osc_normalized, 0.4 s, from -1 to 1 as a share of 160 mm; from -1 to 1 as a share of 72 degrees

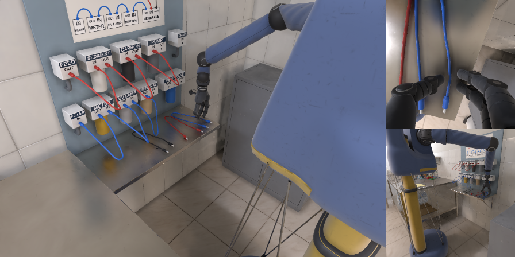R 815 -319 787, 1 1 -100, 28 -96 0, 25, tips 0 -25 177, 15 23 178, -15 23 178. Base. Camera -124 678 1644, 58 -58 -57, -69 -73 4

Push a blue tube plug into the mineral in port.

[-0.079, -0.003, 0.143, 0.000, 0.000, -0.035, 0.67, 0.000, 0.000, 0.000, 0.000, 0.000, 0.000, 0.000, 0.000, 0.000, 0.000, 0.000, 0.000]
